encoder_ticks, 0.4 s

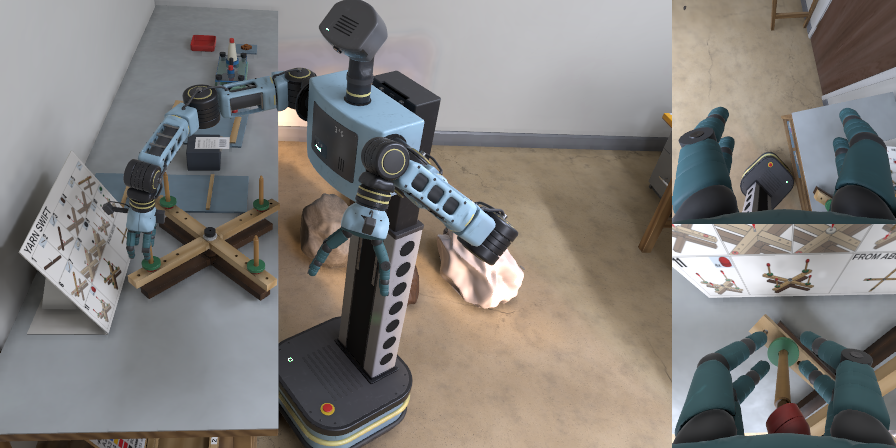R joints 86 18 -94 62 -98 82 -14, 600 -116 148, 11 -6 -99, -52 -86 0, 34, tips 19 -25 131, 19 25 131, -19 25 131, -19 -25 131. L joints 136 91 -94 114 -97 110 -23, 402 471 436, 42 24 -88, 73 -67 16, 112, tips 19 66 131, 19 -66 131, -19 -66 131, -19 66 131. Torso joints 752. Base. Camera 932 1110 1196, -48 -63 -61, -83 56 7
3029,2253,981,2756,934,2982,1892,34,19,-25,131,19,25,131,-19,25,131,-19,-25,131,3594,3079,976,3344,943,3300,1783,112,19,66,131,19,-66,131,-19,-66,131,-19,66,131,752,0,0,2048

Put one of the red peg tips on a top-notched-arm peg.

3046,2259,988,2767,942,3000,1894,35,19,-25,131,19,25,131,-19,25,131,-19,-25,131,3594,3079,976,3344,943,3300,1783,112,19,66,131,19,-66,131,-19,-66,131,-19,66,131,752,0,0,2048
